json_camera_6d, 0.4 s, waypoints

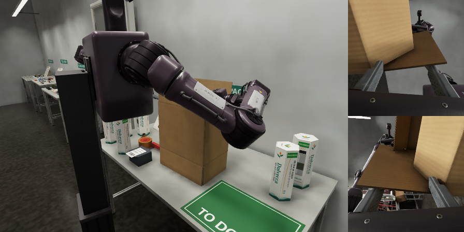R 143 -68 983, -72 -4 70, 28 90 34, 75. L -97 -145 1219, 69 33 -65, -8 -85 -52, 75. Base. Camera 725, -3 -95 -32
{"right": {"position": [0.143, -0.068, 0.983], "rotation": [0.641, -0.438, 0.631, 0.278, 0.898, 0.341], "gripper": 0.075}, "left": {"position": [-0.097, -0.145, 1.219], "rotation": [0.724, -0.407, 0.557, -0.079, -0.851, -0.519], "gripper": 0.075}, "base": [0.000, 0.000, 0.000]}

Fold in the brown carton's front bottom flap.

{"right": {"position": [0.173, -0.076, 0.946], "rotation": [0.644, -0.425, 0.636, 0.271, 0.904, 0.330], "gripper": 0.075}, "left": {"position": [-0.130, -0.172, 1.241], "rotation": [0.725, -0.395, 0.564, -0.065, -0.854, -0.515], "gripper": 0.075}, "base": [0.000, 0.000, 0.000]}
